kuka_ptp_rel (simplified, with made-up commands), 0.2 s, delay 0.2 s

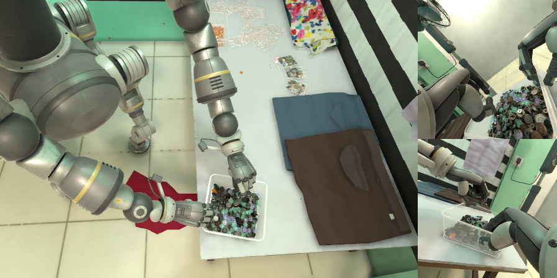R joints 57 -3 -28 49 -65 22 78, 640 93 355, 15 55 -82, 79 43 43, 0, tips 13 31 104, 18 43 105, 4 44 105, -11 45 103, -23 51 91. L joints 52 29 -35 69 19 16 9, 683 180 389, 51 -24 -83, -76 34 -56, 2, tips 15 -28 91, 15 -47 92, 5 -38 54, -8 -36 48, -18 -35 44. Torso joints 15. Camera 796 -105 1150, -34 39 -86, 69 72 5

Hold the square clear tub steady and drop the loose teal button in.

R: GRIP(0.0)
L: PTP_REL {A1 1.83, A2 -1.89, A3 -1.06, A4 -4.82, A5 -0.76, A6 2.65, A7 0.33}
L: GRIP(0.5)
L: SET_thumb({thumb_x -0.8, thumb_y 1.0, thumb_z 1.1})
